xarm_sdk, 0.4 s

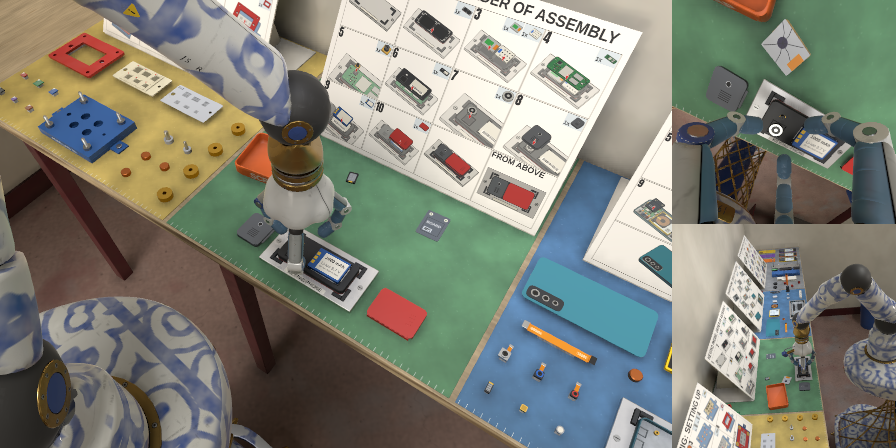R 416 38 44, 0 5 -100, 11 -99 -5, 51, tips 0 -34 138, 29 17 138, -29 17 138. Base. Camera 141 -272 647, 44 39 -81, 65 -76 -1
arm.set_servo_cartesian([416.4, 37.9, 43.7, -177.1, -0.3, 6.4])
arm.set_gripper_position(305)
arm.move_thumb(0.0, -33.8, 137.9)
arm.move_index(28.9, 16.6, 138.0)
arm.move_middle(-29.0, 16.8, 138.2)
base.move(0.0, 0.0, 0.0)

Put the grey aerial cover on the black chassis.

arm.set_servo_cartesian([407.0, 121.8, 48.4, -171.4, -0.1, 6.5])
arm.set_gripper_position(340)
arm.move_thumb(0.0, -35.5, 138.2)
arm.move_index(31.5, 18.0, 138.4)
arm.move_middle(-31.4, 18.4, 138.7)
base.move(0.2, -0.1, 0.0)
